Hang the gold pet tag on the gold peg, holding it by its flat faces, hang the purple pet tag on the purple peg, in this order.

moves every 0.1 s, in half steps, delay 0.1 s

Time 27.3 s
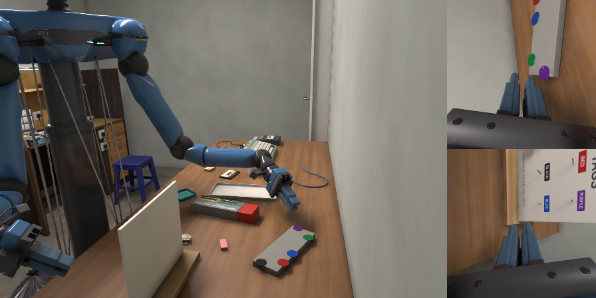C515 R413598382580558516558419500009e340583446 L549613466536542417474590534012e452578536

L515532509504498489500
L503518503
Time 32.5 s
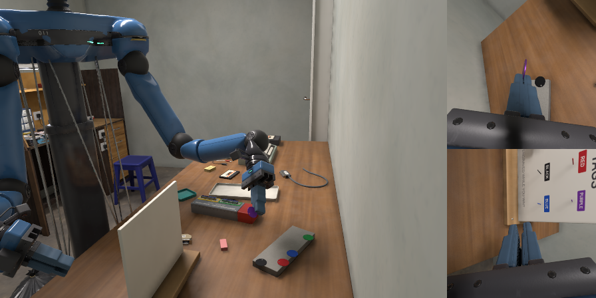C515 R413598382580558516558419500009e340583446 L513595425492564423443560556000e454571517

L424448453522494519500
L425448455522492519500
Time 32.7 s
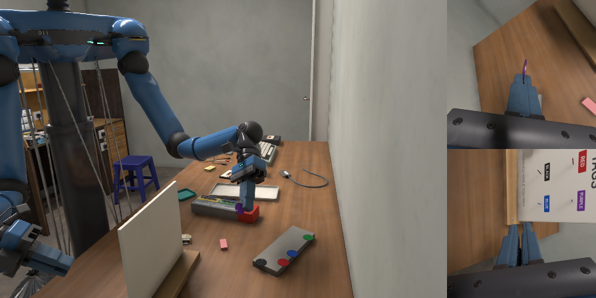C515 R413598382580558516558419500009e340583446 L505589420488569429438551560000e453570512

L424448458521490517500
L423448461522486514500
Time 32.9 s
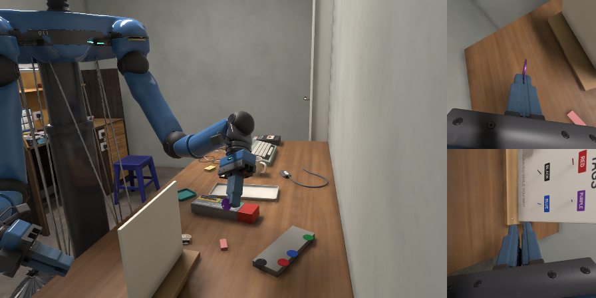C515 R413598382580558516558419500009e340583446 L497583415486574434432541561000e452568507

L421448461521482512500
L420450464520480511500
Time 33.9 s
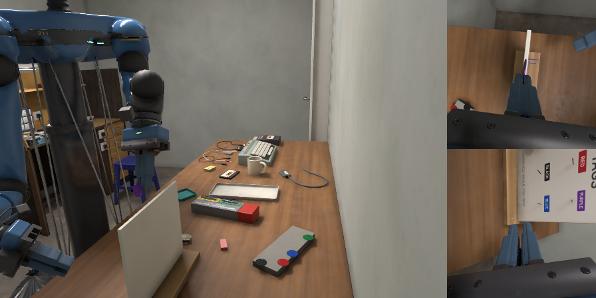C515 R413598382580558516558419500009e340583446 L449564397499590456405513530000e432560484

L435568492515482495500
L460578499515490495500
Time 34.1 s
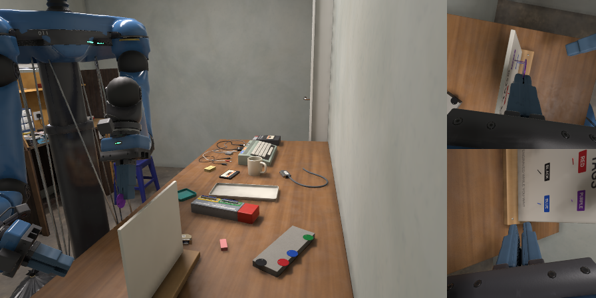C515 R412598382580558516558419500009e340583446 L440570396504593462403513522000e425560483

L482578504514496496500
L502560504509500496500
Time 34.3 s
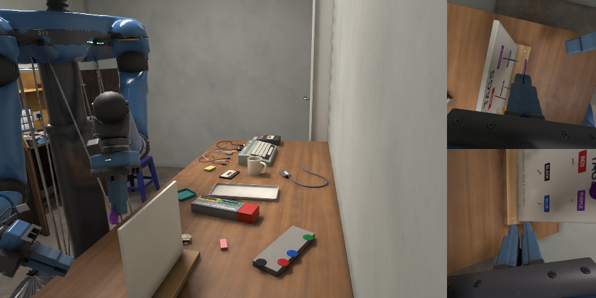C515 R412598382580558516558419500009e340583446 L437579396507595468403514520000e421562484

L513536500505502498500
L509516500
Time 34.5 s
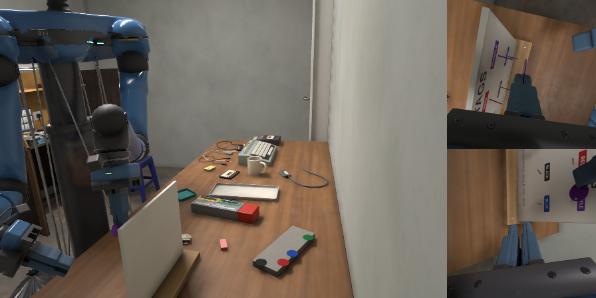C515 R413598382580558516558419500009e340583446 L437585396508595471403514521000e420563485

L503504501
hold
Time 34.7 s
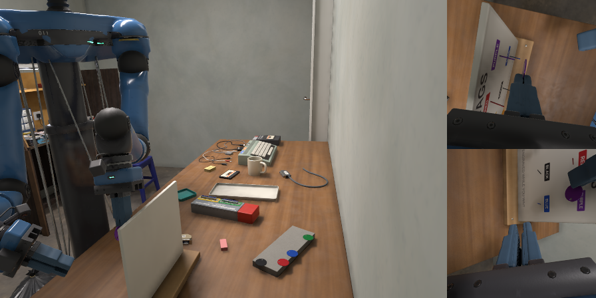C515 R413598382580558516558419500009e340583446 L438586396508596472403514521000e421563485

hold
L506498499
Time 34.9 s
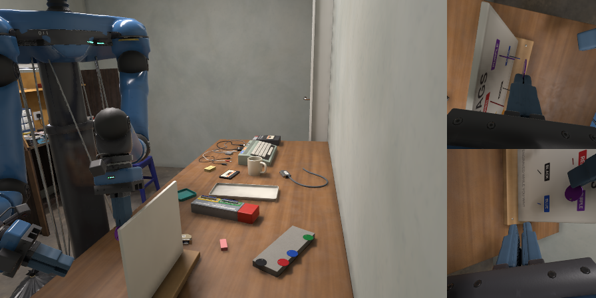C515 R413598382580558516558419500009e340583446 L438586396508596471403514521000e421563485

L513500499500498500500
L512500497
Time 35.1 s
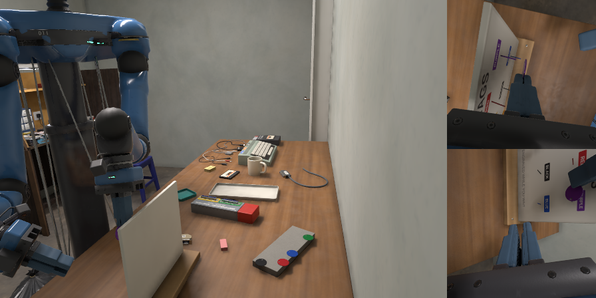C515 R413598382580558516558419500009e340583446 L439586396508596471403514521000e421563485

L510502498499500498500
L506500499
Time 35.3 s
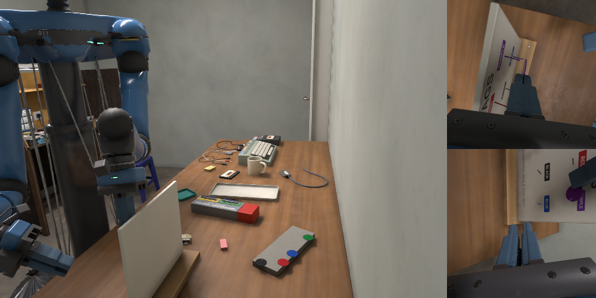C515 R413598382580558516558419500009e340583446 L440587396508595471403514520000e422563484

hold
hold
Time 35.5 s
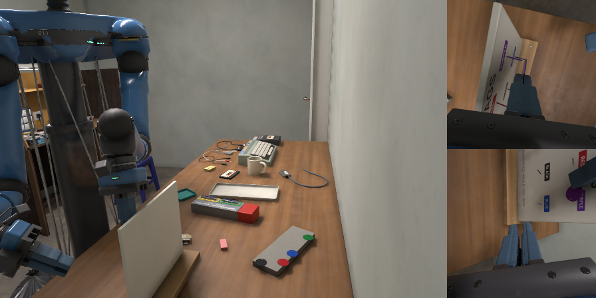C515 R413598382580558516558419500009e340583446 L441587396509595471403515521000e422563485

hold
L502500499
L505502498
L507502497
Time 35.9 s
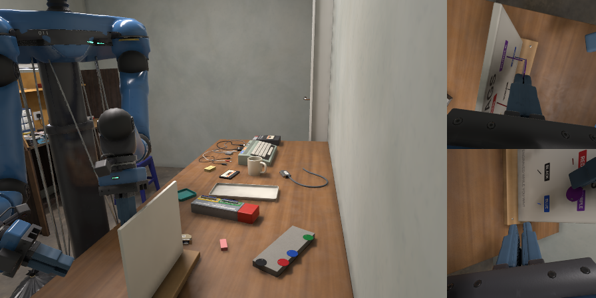C515 R413598382580558516558419500009e340583446 L441587396509595471403515521000e422563485

L507500497
L510500498
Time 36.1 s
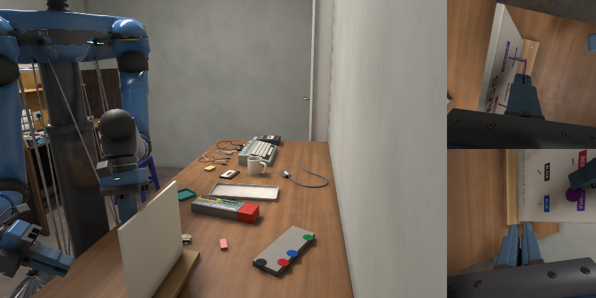C515 R413598382580558516558419500009e340583446 L442587395509595471403515521000e423562484

L512502497
L512502497
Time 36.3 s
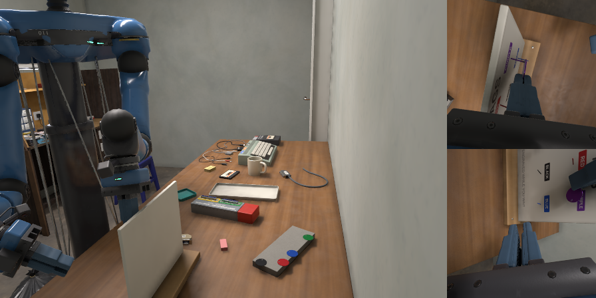C515 R413598382580558516558419500009e340583446 L443587395509595471403515521000e423562484

L512502497
hold
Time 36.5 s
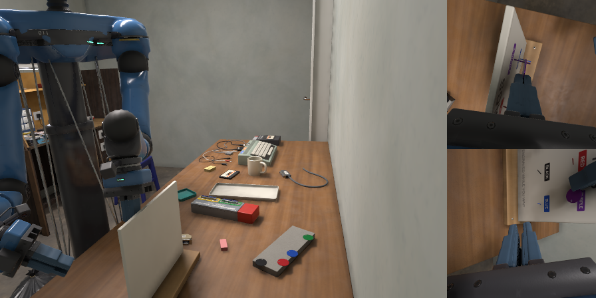C515 R413598382580558516558419500009e340583446 L444587395509595471403515521000e424562484

hold
hold
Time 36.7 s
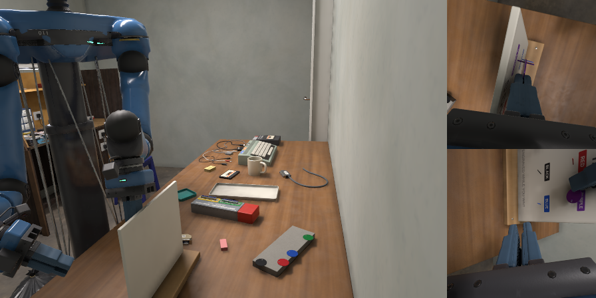C515 R413598382580558516558419500009e340583446 L445588394509595471403515521000e424561484

L500498500500500500510
L500498500500500500508
hold
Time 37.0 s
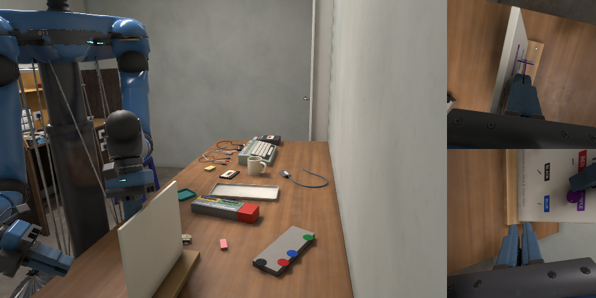C515 R413598382580558516558419500009e340583446 L445588394509595471403515521000e424561484

hold
hold
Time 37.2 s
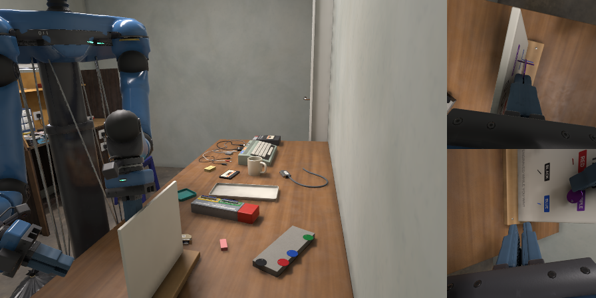C515 R413598382580558516558419500009e340583446 L445588394509595471403515521000e424561483

L501500502
hold
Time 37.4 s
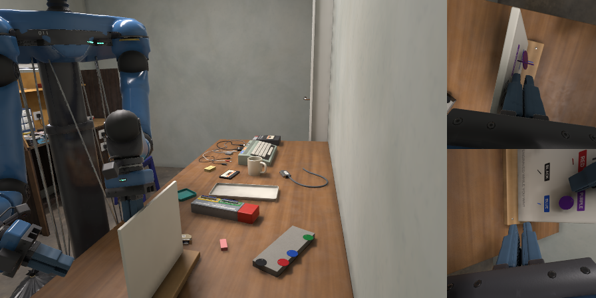C515 R413598382580558516558419500009e340583446 L445587394509595471403515521006e424561483

hold
hold
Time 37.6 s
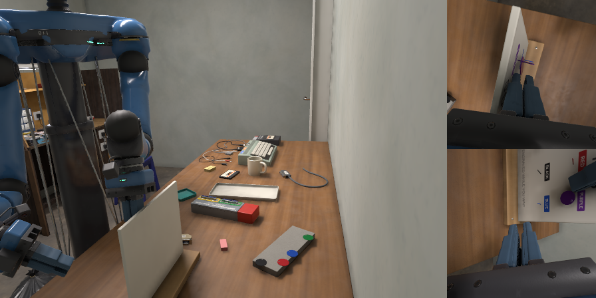C515 R413598382580558516558419500009e340583446 L445588394509595471403515521006e424561484

hold
hold
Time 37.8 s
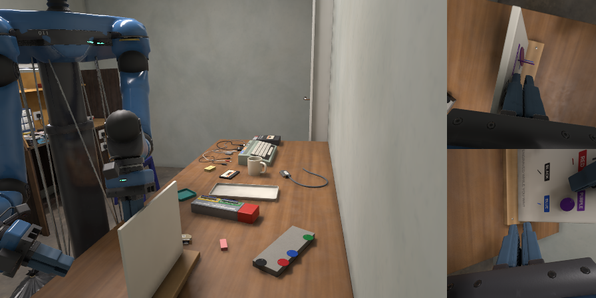C515 R413598382580558516558419500009e340583446 L445588394509595471403515521006e424561484

hold
hold
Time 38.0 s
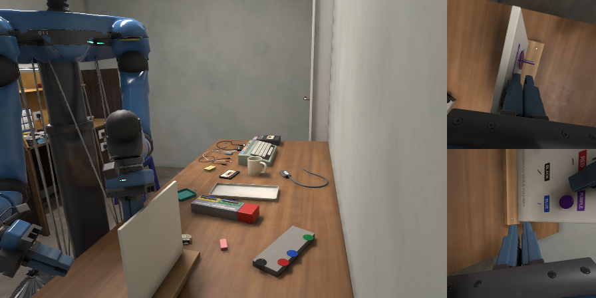C515 R413598382580558516558419500009e340583446 L445588394509595471403515521006e424561484

hold
L497486503
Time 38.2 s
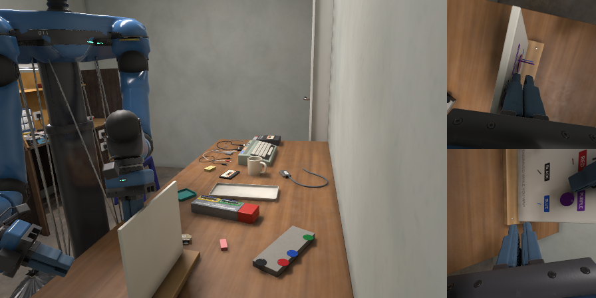C515 R413598382580558516558419500009e340583446 L445588394509595471403515521006e424561484

L495474509
L494468511
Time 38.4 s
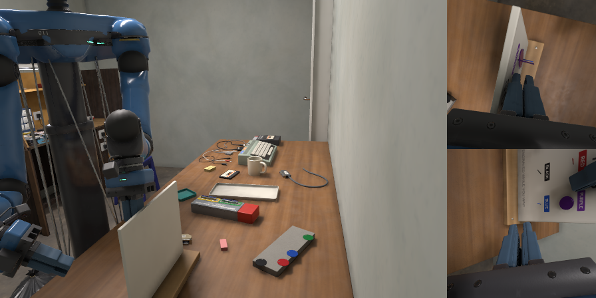C515 R413599382580558516558419500009e340583446 L445587395509595471403515521006e424561484

L492472510
L477478513
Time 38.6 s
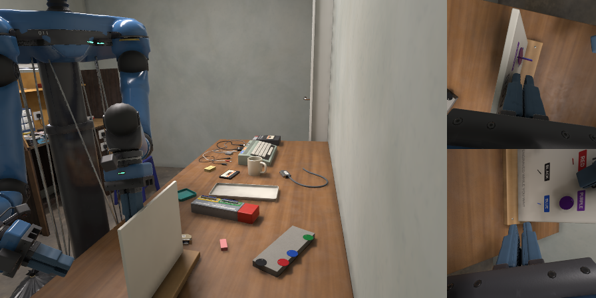C515 R413598382580558516558419500009e340583446 L445583396509595471403515521006e424561483

L461488516
L452498515
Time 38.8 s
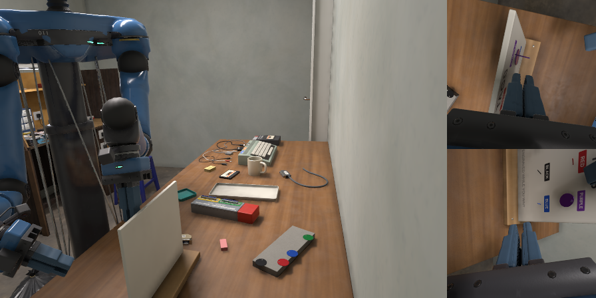C515 R413598382580558516558419500009e340583446 L442581397509595471403515521006e423561484

L452504511
L472506506
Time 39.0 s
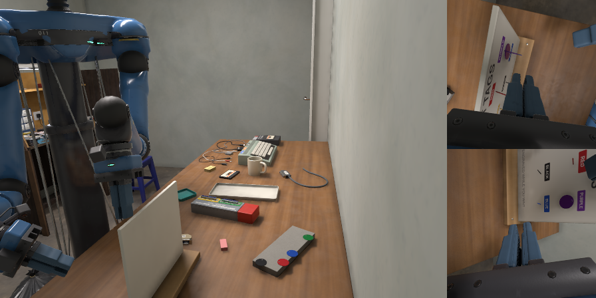C515 R413599382580558516558419500009e340583446 L437580399509595471403515521006e420563485

hold
L500500500
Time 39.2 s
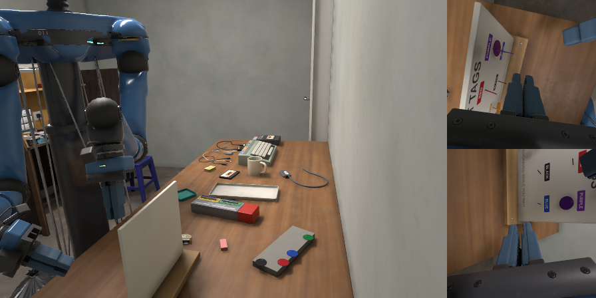C515 R412598382580558516558419500009e340583446 L433581400509595471403515521006e419564485

hold
hold
